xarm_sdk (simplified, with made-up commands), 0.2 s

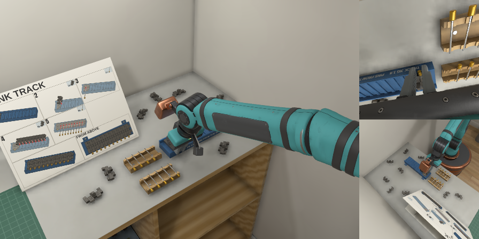R 648 246 37, 32 10 -94, -30 95 0, 13. Camera -108 496 824, 73 -24 -64, -32 -95 0
arm.set_servo_cartesian([647.7, 246.2, 36.8, -179.9, 19.6, -162.6])
arm.set_gripper_position(98)

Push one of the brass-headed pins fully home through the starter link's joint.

arm.set_servo_cartesian([648.8, 246.8, 36.3, -180.0, 19.9, -162.7])
arm.set_gripper_position(167)
